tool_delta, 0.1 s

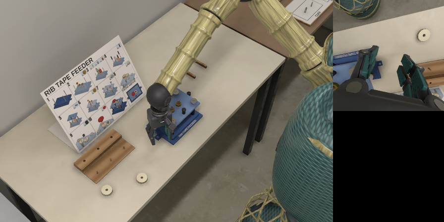R -19 1358 971, 1 100 0, -93 1 -36, 56. Base. Camera 1486, 0 78 63, 100 0 0

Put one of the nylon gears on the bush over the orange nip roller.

R521528511499500482500 B500500500
